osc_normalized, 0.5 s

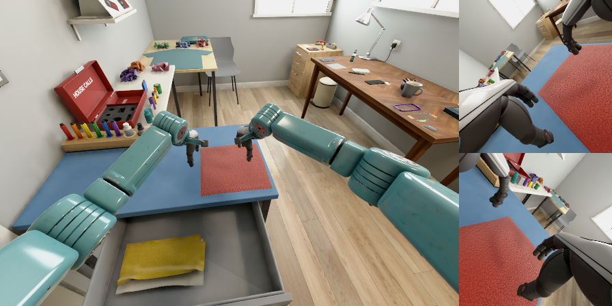R 667 -144 917, 0 -1 -100, 99 17 0, 66, tips 15 6 125, 21 87 125, 4 88 126. L 668 46 918, 0 0 -100, -98 18 0, 65, tips 15 -7 125, 21 -87 126, 4 -87 126. Base. Head -8 42. Camera 144 -13 1391, 73 -10 -67, -14 -99 0

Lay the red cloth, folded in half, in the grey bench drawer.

[0.000, 0.000, 0.000, 0.000, 0.000, 0.000, -0.38, 0.000, 0.000, 0.000, 0.000, 0.000, 0.000, 0.000, 0.000, 0.000, 0.000, 0.000, 0.000, 0.000, 0.000, 0.000, -0.37, 0.000, 0.000, 0.000, 0.000, 0.000, 0.000, 0.000, 0.000, 0.000, 0.000, -0.326, 0.000, 0.000, 0.000]
